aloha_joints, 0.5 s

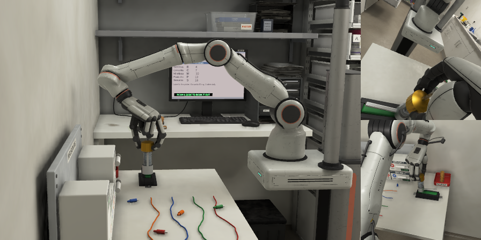R joints 4 45 65 -43 136 143, 601 -33 1038, -1 -1 -100, -95 31 1, 41, tips 21 36 176, 34 98 178, 9 98 178, -15 61 79, -31 60 72. Torso joints 586. Camera 627 1718 1460, -9 -98 -18, -100 9 1
[0.075, 0.783, 1.129, -0.757, 2.380, 2.489, 0.30, 0.021, 0.036, 0.176, 0.034, 0.098, 0.178, 0.009, 0.098, 0.178, -0.015, 0.061, 0.079, -0.031, 0.060, 0.072, 0.586]

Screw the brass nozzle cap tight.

[0.167, 0.738, 1.205, -0.423, 2.191, 2.928, 0.33, 0.021, 0.033, 0.177, 0.034, 0.101, 0.178, 0.009, 0.100, 0.178, -0.015, 0.062, 0.079, -0.031, 0.060, 0.072, 0.586]
